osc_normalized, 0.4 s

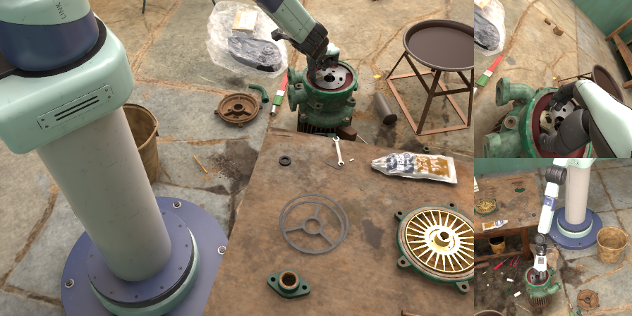R 692 103 311, 3 -3 -100, 90 44 2, 47, tips 15 16 124, 23 78 125, 6 78 125, -10 40 66, -22 39 60. Camera -54 -648 1187, 32 55 -77, 82 -57 -6

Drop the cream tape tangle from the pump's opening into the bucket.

[0.003, -0.003, -0.013, 0.000, 0.000, 0.000, 0.01, 0.000, 0.000, 0.000, 0.000, 0.000, 0.000, 0.000, 0.000, 0.000, 0.000, 0.000, 0.000, 0.000, 0.000, 0.000]
